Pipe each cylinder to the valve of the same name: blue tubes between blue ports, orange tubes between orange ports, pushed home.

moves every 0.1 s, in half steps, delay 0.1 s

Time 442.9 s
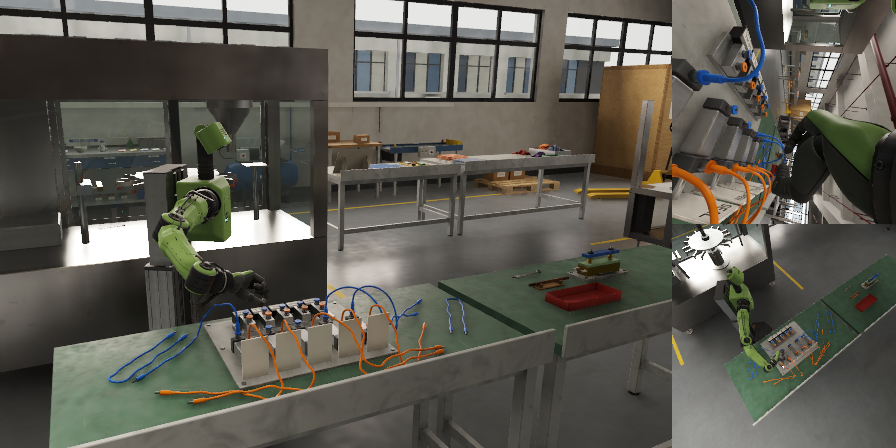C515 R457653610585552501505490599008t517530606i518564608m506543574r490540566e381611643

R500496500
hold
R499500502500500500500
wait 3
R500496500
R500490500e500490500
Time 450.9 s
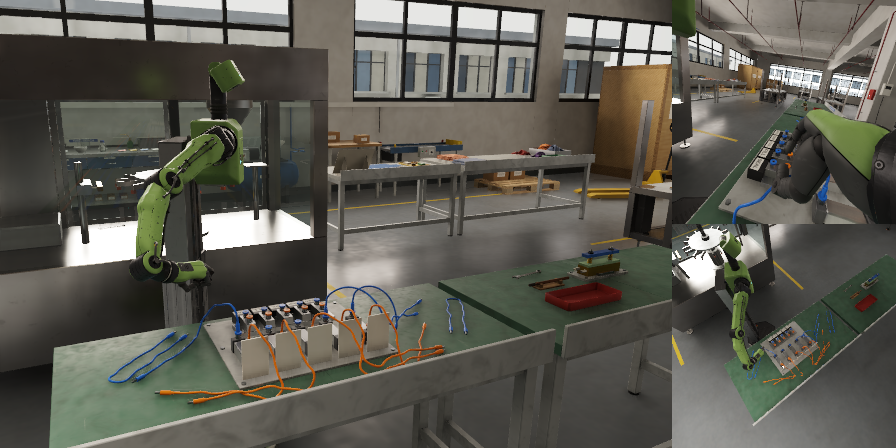C515 R399655636510582557589467531008t517530606i518564608m506543574r490540566e372579651

R440554513500528520500
R442558511498530519500
R445562510496532520500
R451566511494532519500
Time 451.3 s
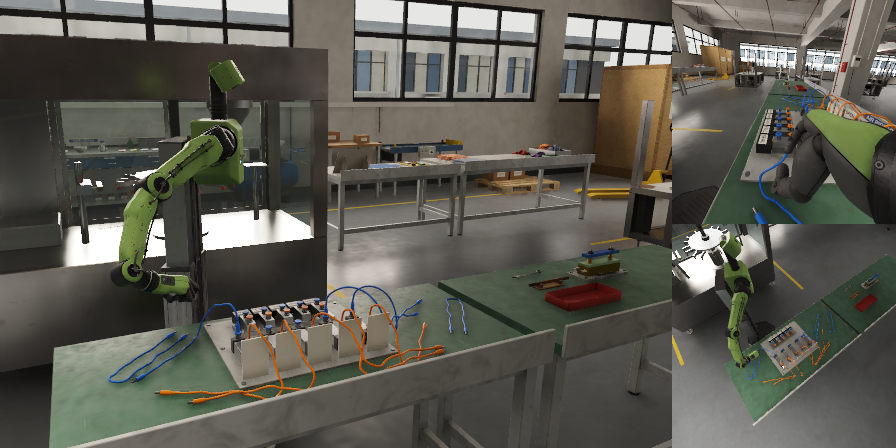C515 R386668639511584554598481510008t517530606i518564608m506543574r490540566e363584657

R455568513493530516500
R458568512491530516500
R460568511491530516500
R465562509491528516500
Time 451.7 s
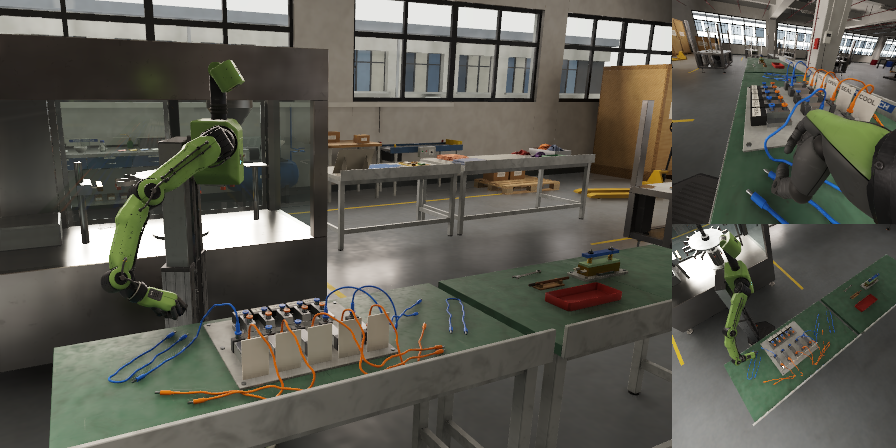C515 R376683641512588546599493487008t517530606i518564608m506543574r490540566e355589664

R470554508492524514500
R477540507493516510500
R485528504496512509500
R493514501498506505500
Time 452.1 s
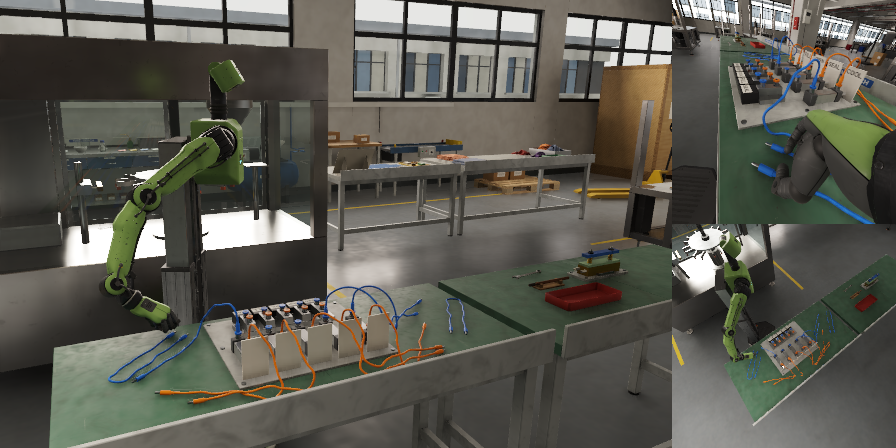C515 R371693643511591541596501473008t517530606i518564608m506543574r490540566e352593668

hold
R500500500
hold
R501502503
R503514512501504498500
R505528524500508496500
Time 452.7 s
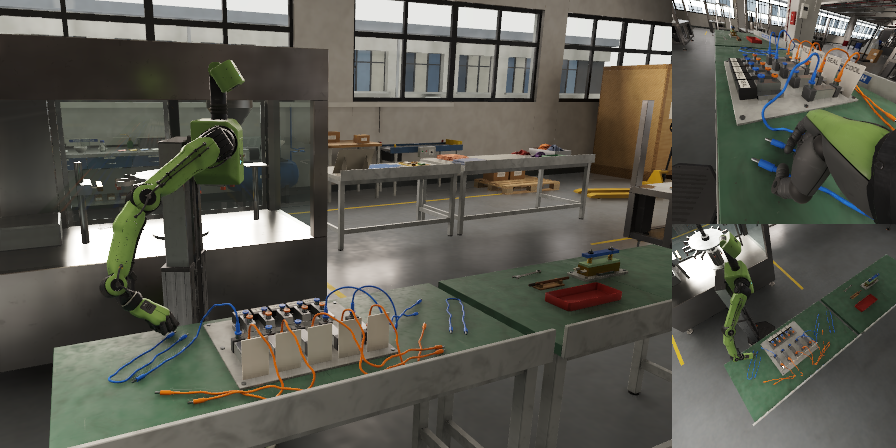C515 R371694643510591540596501472008t517530606i518564608m506543574r490540566e352594669

R506532525499508497500
R505528518496504500500
R503522508495502502500
R501518503495502502500
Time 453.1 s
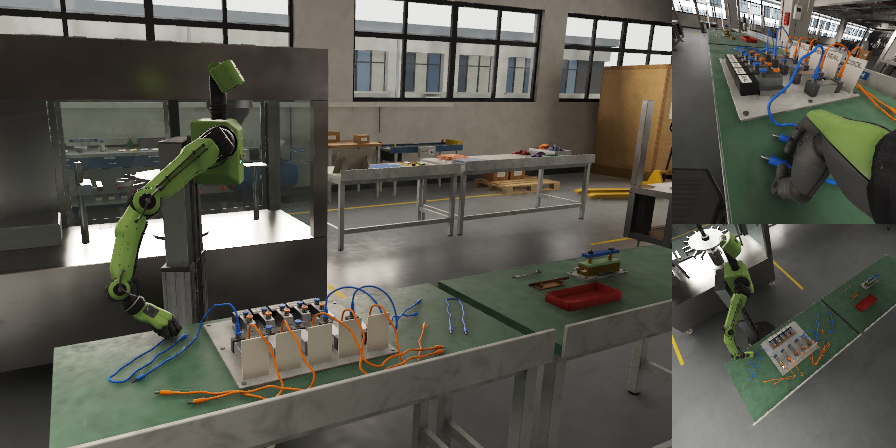C515 R372700648513592538595499468008t517530606i518564608m506543574r490540566e351598673

R500512500497502503500
R500508500
R500504500
R500502500500500500500
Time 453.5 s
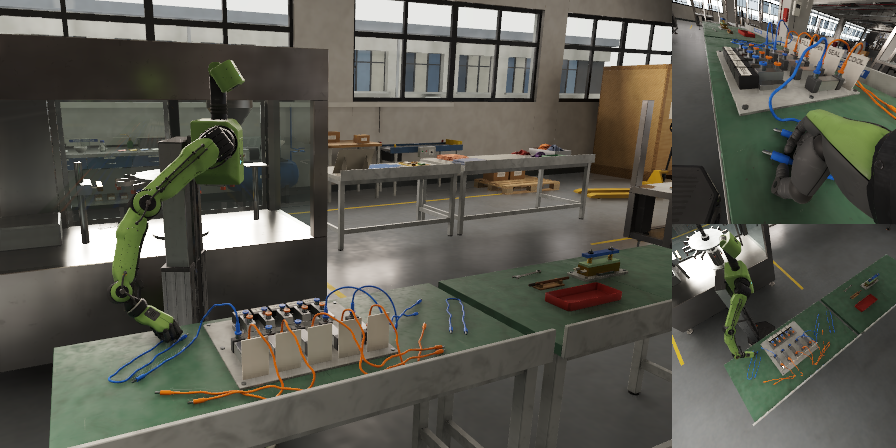C515 R372702648513593535594500466008t517530606i518564608m506543574r490540566e351599673

hold
R500502500500500500500
Rt500503500i500496500
Rt500504500i500495500
hold
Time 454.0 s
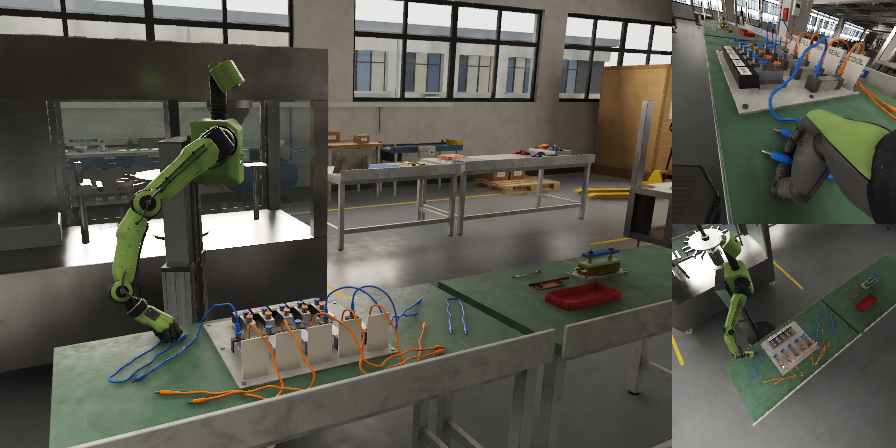C515 R372702648512593535594500466007t518531606i518563608m506543574r490540566e351599674

Rt500503500i501495500
Ri501495500
Rt500502500
Rt499500500i499500500
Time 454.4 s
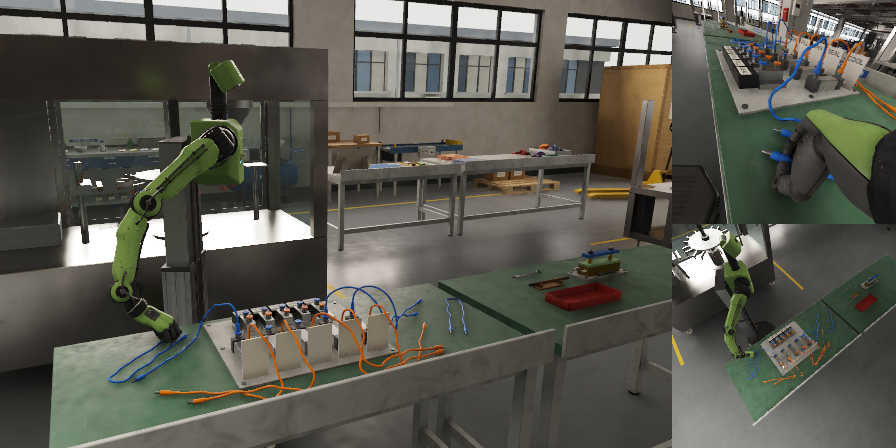C515 R372703647513593535594500466002t518534606i519558608m506543574r490540566e351599674

Rt501509495i502490494m500500499r500500499
Rt502520488i504481487m500500497r500500497
Rt504527481i506476480
Rt503523485i504479485m500500497r500500497
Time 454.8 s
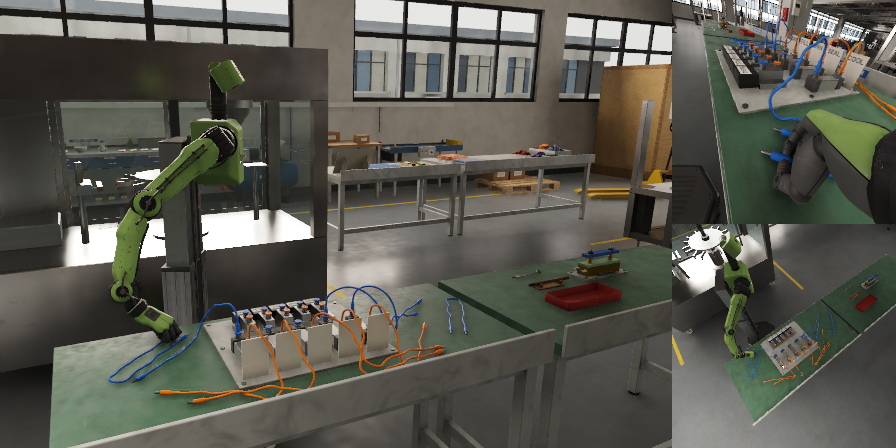C515 R372703648513593535594500466000t518536605i519556606m506543571r490540563e351599674

Rt502520488i504481488m500500497r500500497
R500496500t501515492i503485492m500500497
R500476500507496499500t501513493i503486492m500500497r500500497
R505454502514488498500m500500497
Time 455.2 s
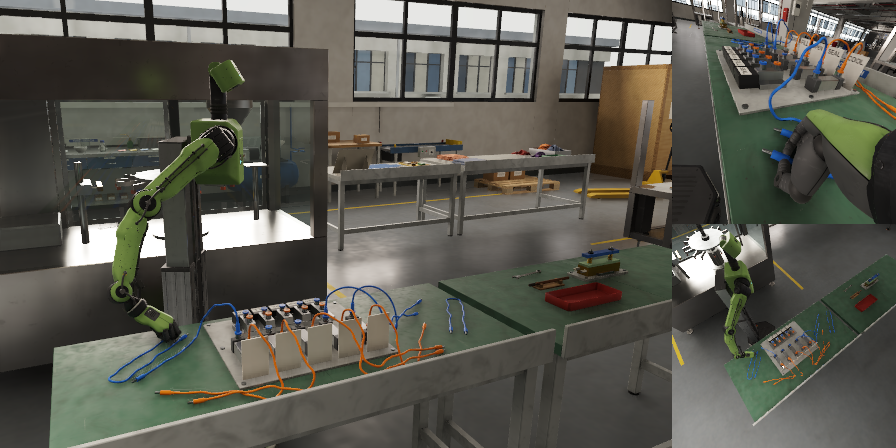C515 R372702648513592536594500467000t518536606i519556607m506544568r490540560e351599674

R524446504514480493500t502512493i503487492m500500497r500501497
R546448510511474485500m500500497
R558450513508470482500r500501498
R562452514505468478500
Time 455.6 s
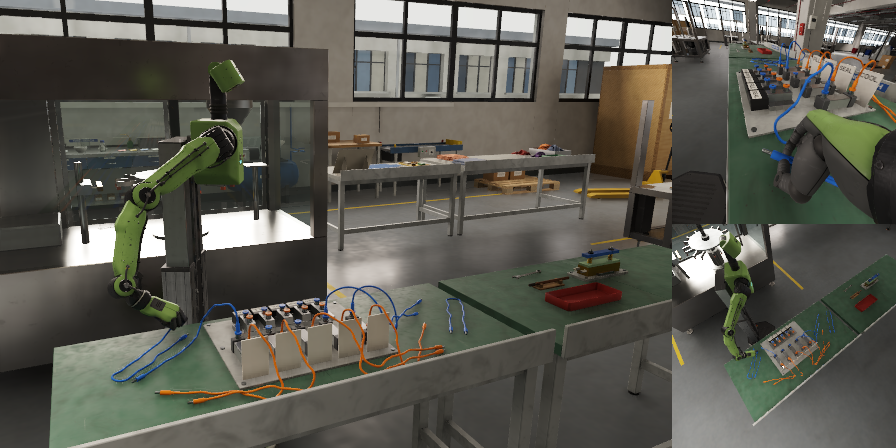C515 R379691649513588546598495482000t518536606i519556607m507544564r490541557e352592667

R560452513505468478500m500501499r500501499
R559452515505468478500
R559452515504468480500
R558452517506470481500
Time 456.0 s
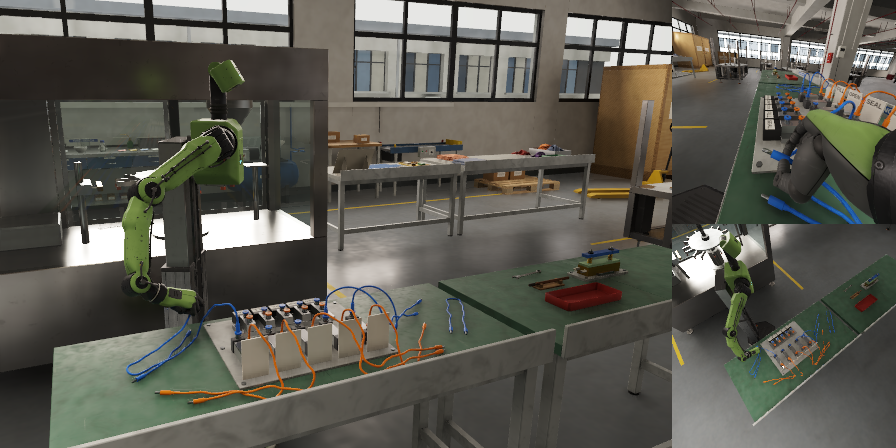C515 R394679653514584553597478509000t518536605i519556607m507545563r490542556e359585659

R558450517506470481500
R556450516505468478500
R554450517503468477500
R554450517504468480500
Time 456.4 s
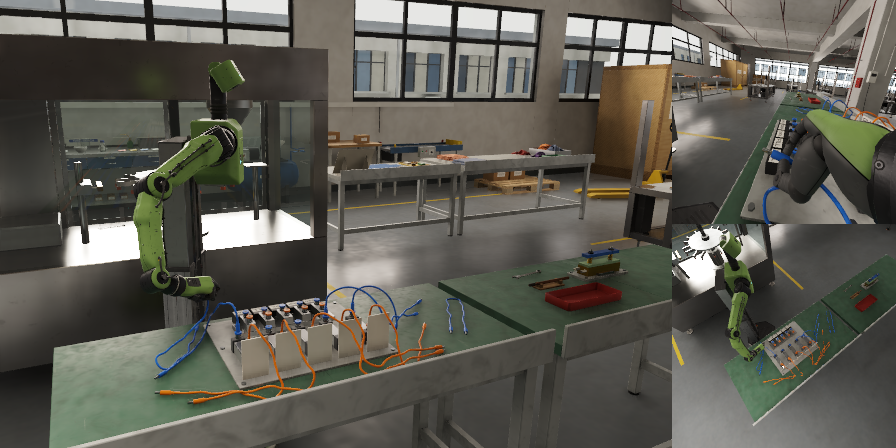C515 R406668656513580559588463531000t519536605i519556607m507545563r490542556e367581654

R555450520504468480500
R553450519504468480500
R551452518503468479500
R550452520503468479500
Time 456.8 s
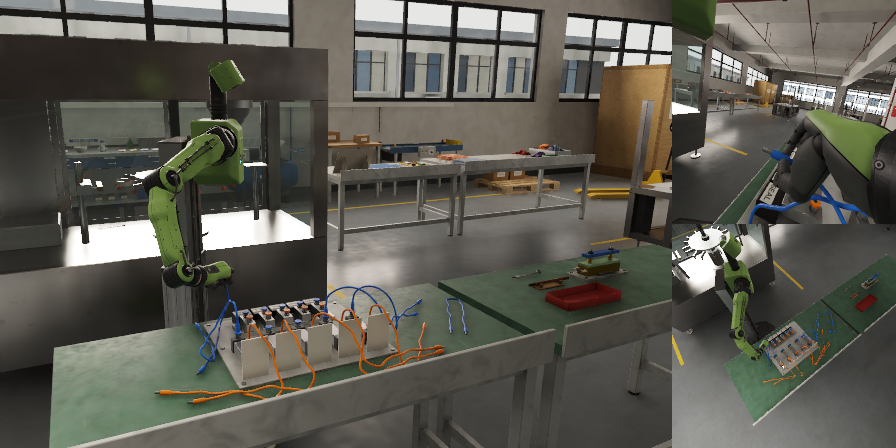C515 R416658660510577563574452547000t519536605i519556607m507545563r490542556e375577650

R550450520504470480500
R550448520504470480500
R550450520503468479500
R547450521503468479500
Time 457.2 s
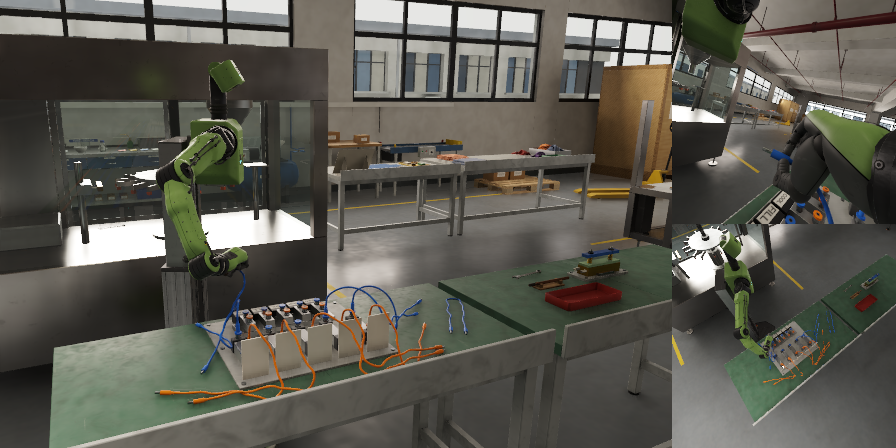C515 R429646665506574567549439563000t519536605i519556607m507545563r490542556e389569645

R547450521503468479500
R546450520502470481500
R537460516501476483500
R526470511501482487500
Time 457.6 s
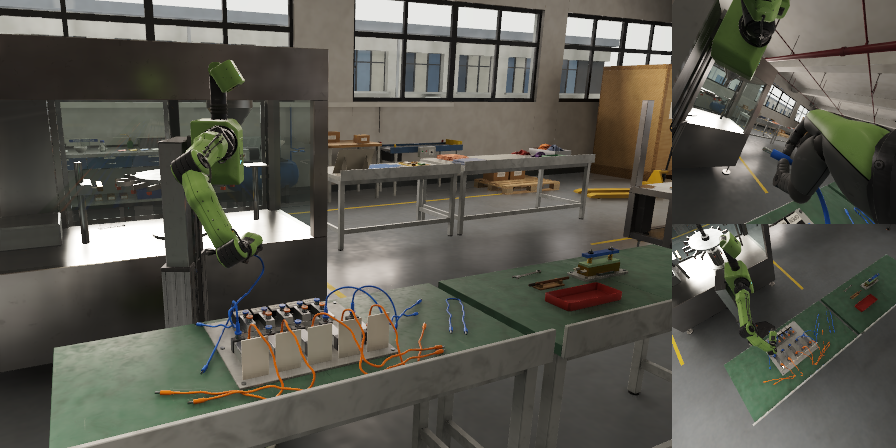C515 R437637668501573568527434570000t519536605i519556607m507545563r490542556e398564644

R522474510500484489500
R522474510500484489500
R524474511501486487500t500512494r500501500
R524474511501486487500
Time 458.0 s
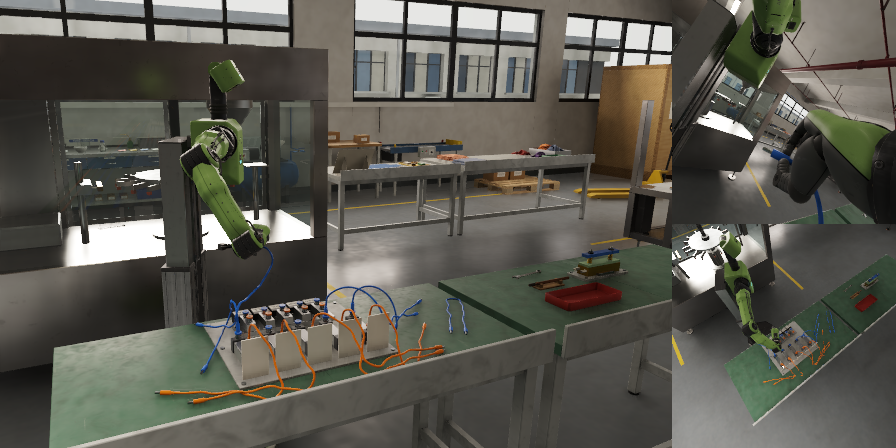C515 R443630671499573568511432572000t519536605i519556607m507545563r490543556e406558644

R524472511500484489500
R524474511499484488500
R524474511499486487500
R524472511499486487500
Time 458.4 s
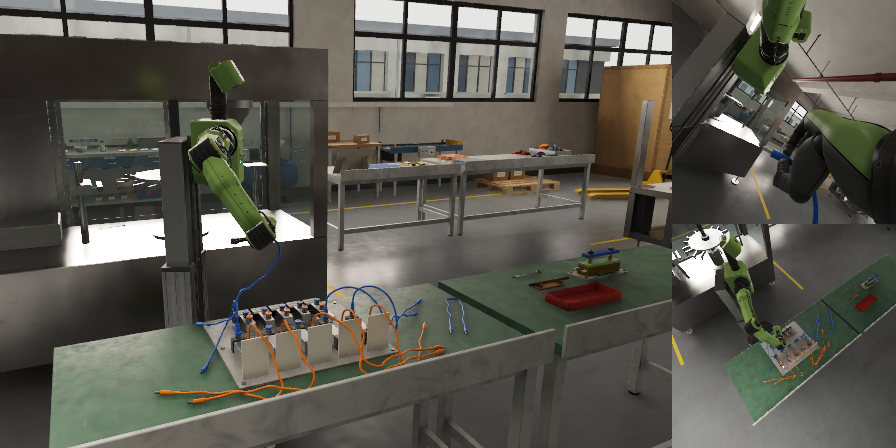C515 R448625672498573568498432573000t519536605i519556607m507545563r490543556e411555644

R528462515501480483500
R538450519501474478500
R540446522500472476500
R540446524500470476500
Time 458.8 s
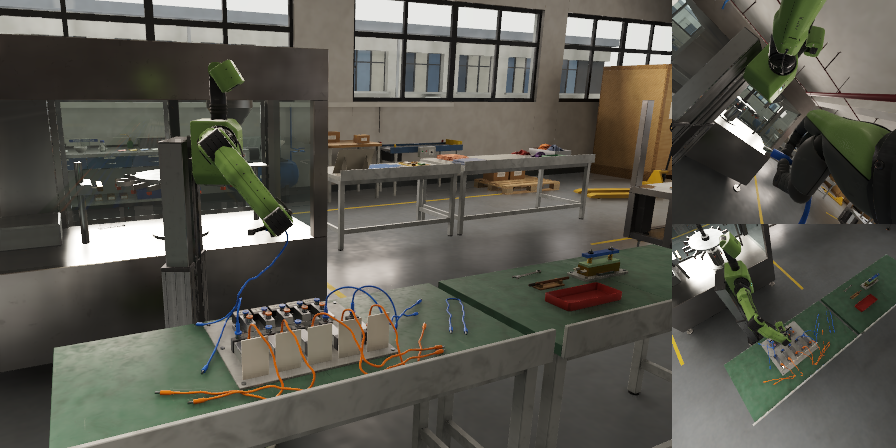C515 R456615676497574567473434570000t519536605i519556607m507545563r490543556e421546647

R538446523501472474500t500513493i503486490
R536444523501474474500t501516491i504483488
R534444522501474474500t500512494i503486491m500501499r500500499
R532446521501474474500t500513493
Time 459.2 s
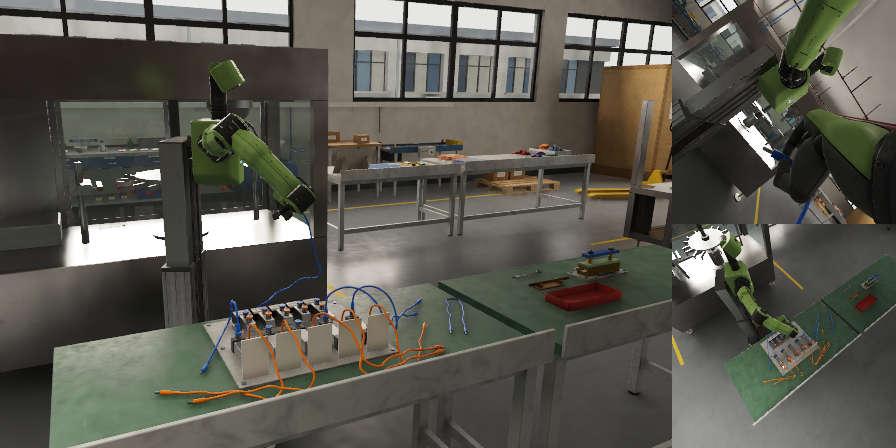C515 R464603681497575567446443562000t518536605i519556607m507545563r490543556e430535652

R531446523501474472500t501516491i504483488
R528450521502476475500t501519489i504481486
R514468513502486486500t502521486i505479483
Rt503524484i506477481r500500501
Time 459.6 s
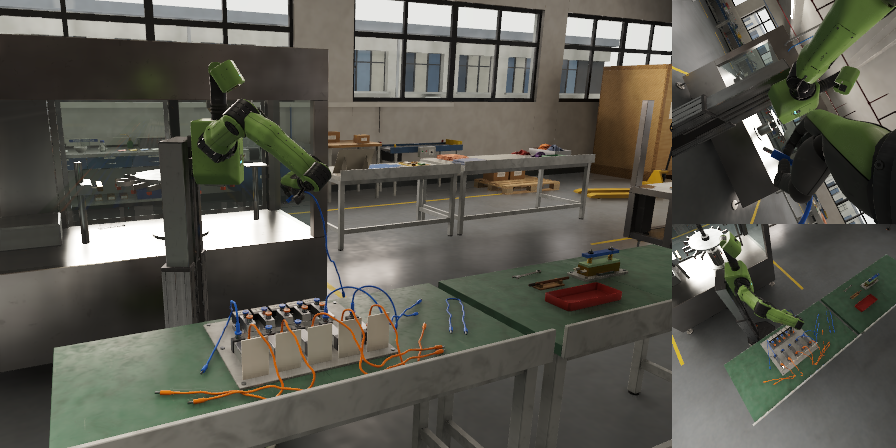C515 R470593685499575567429453552000t518536605i519556607m506546562r490543555e434528656

R498500499t503526481i506475478
hold
Rt503525482
hold
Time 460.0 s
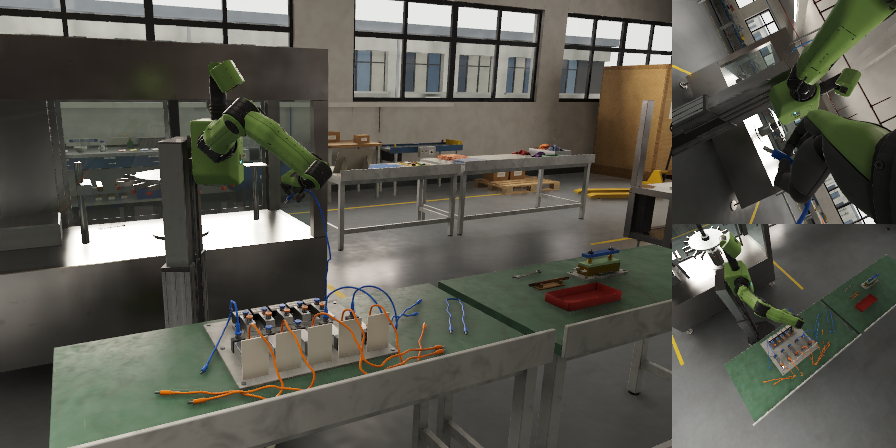C515 R470593685499574567428453551000t518537605i519556607m507546562r490543556e435527657

hold
R501500503501500498500
hold
R500500500500500500500
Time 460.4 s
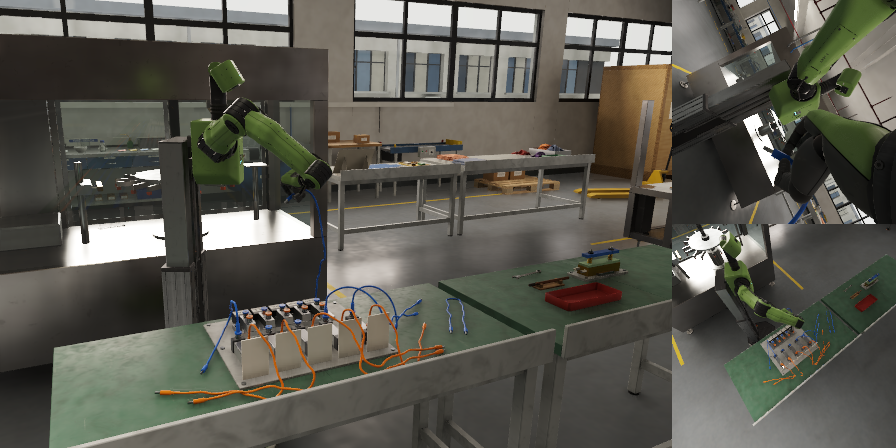C515 R470593685500574567428454551000t518537605i519556607m506546562r490543556e434527657

hold
hold
hold
hold
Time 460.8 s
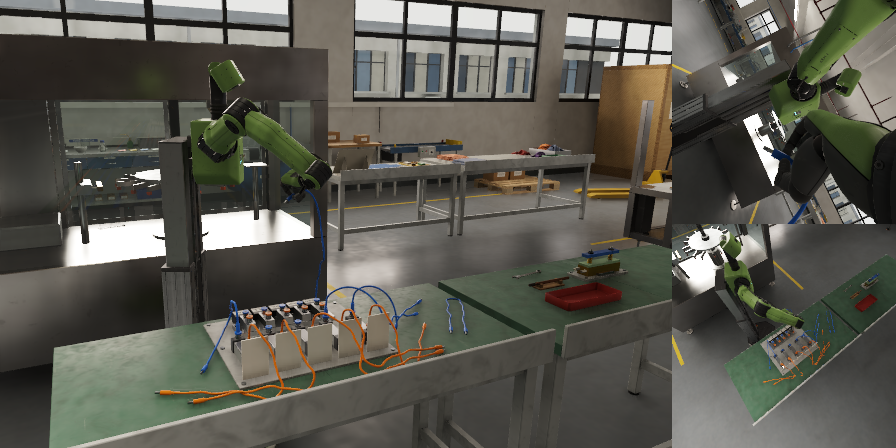C515 R470593685500574567428453551000t518537605i519556607m506546562r490543556e435527657

hold
R511476509501490487500
R522454519502480475500
R527446523502476470500
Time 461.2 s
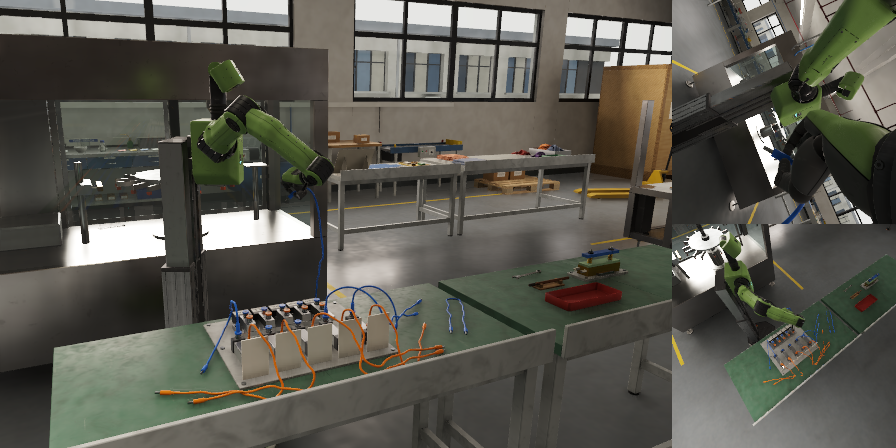C515 R472588687501574568420460545000t518537605i519556607m507546562r490543556e436523659

R524446524504476471500
R521448522504478471500
R518450519507480470500
R515450515507480470500
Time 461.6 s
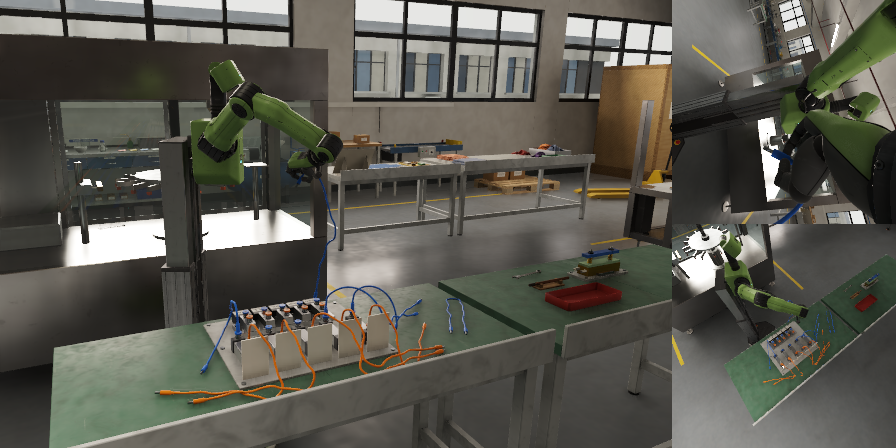C515 R477576692506571570407479529000t518537605i519556607m506546562r490543556e438513665

R515452515507478470500
R514452517509478469500
R512454516509480469500
R510454513509482471500
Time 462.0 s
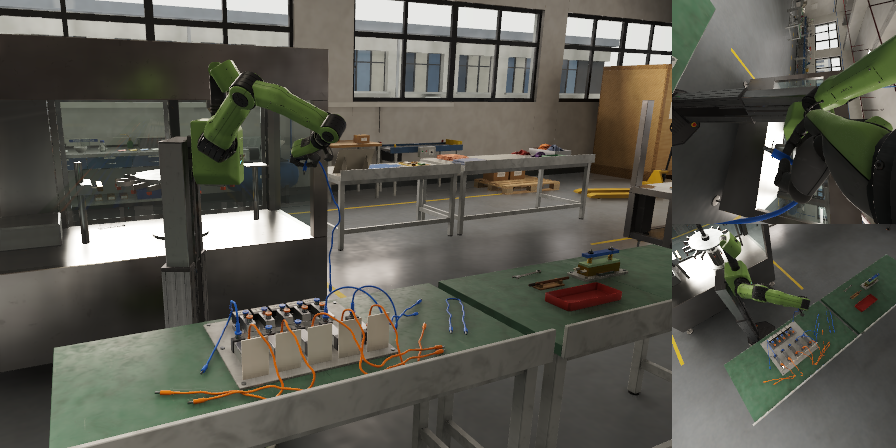C515 R480567695509566575401497515000t518537605i519556607m506546562r490543556e437508669

R509456510509480471500
R507456510511480470500
R506458511511480470500
R504458511511482470500
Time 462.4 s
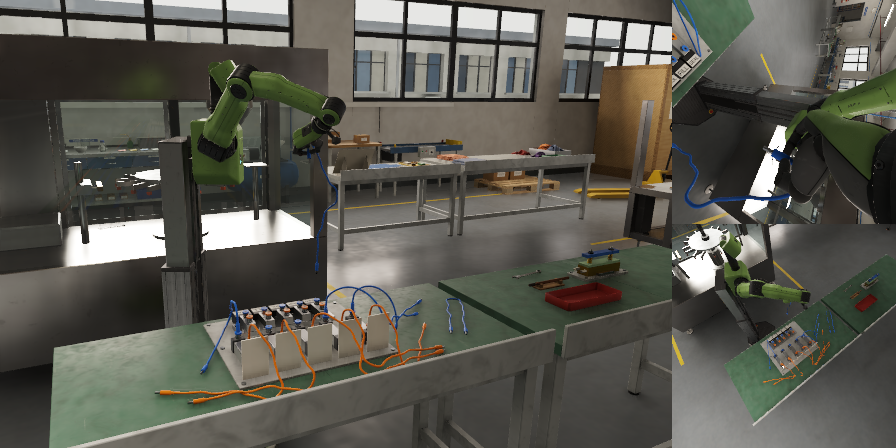C515 R483556698512557582403522499000t518537605i519556607m507546562r490543556e434501673

R503458508511482470500
R502460505513482471500
R500462504514482469500
R500462504512482468500
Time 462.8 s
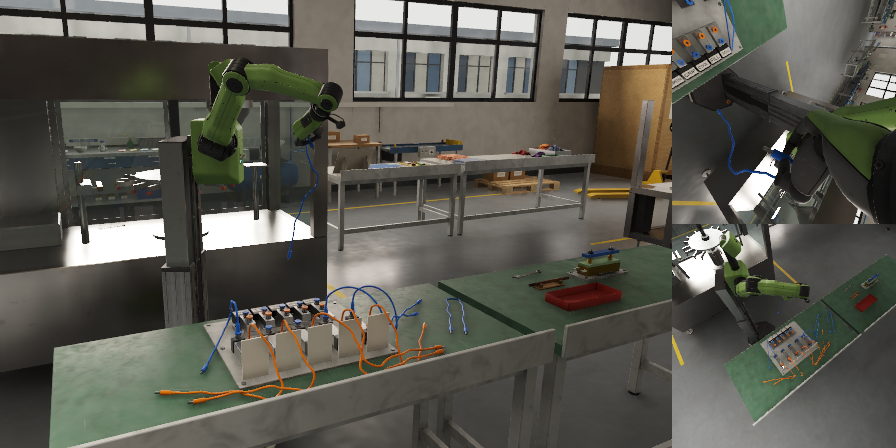C515 R483546700512546588411545489000t518537605i519556607m506546562r490543556e430496674

R499462502511480470500t503522486i505477481r500500499
R497462501511482470500t503518490i505480485m500500498r499501498
R496462500511482470500t502514492i504483488
R492462499511482470500t502516491i504482487m500500499
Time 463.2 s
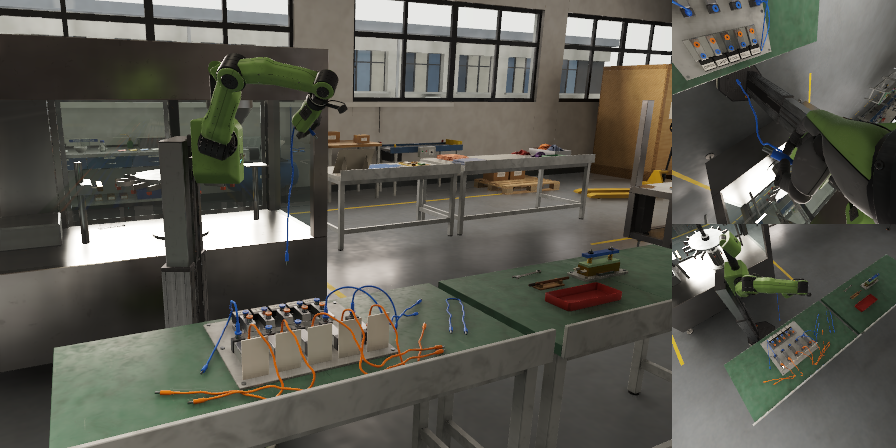C515 R483537700509536593426565482000t518536606i519556607m507546561r489544554e426494674

R492462499512482468500t503520488i505480484m500500501r500500501
R491464496512482468500t503522486i505478482m500500502
R491464496509482469500t504525483i506476479
R489464495509484469500t504526482i506475478
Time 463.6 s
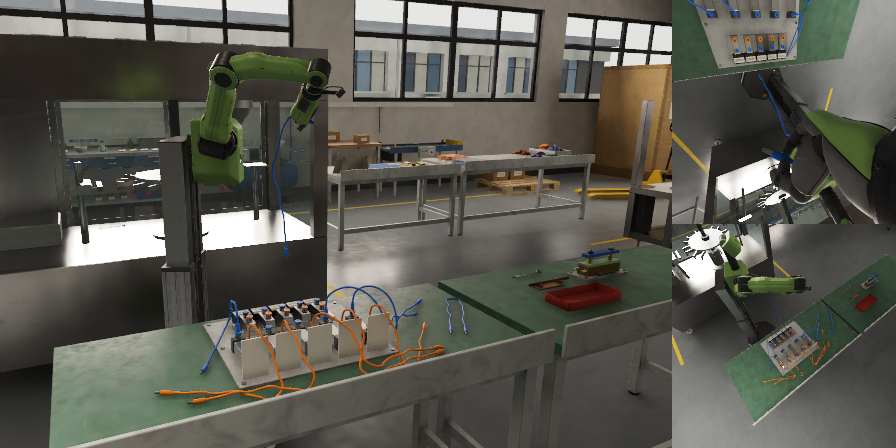C515 R481530700504527596444581480000t518536605i519556607m507546562r489544555e422493673

R487464494511484470500r500499500
R488466492511482470500
R486466492510482467500
R484466491510484467500
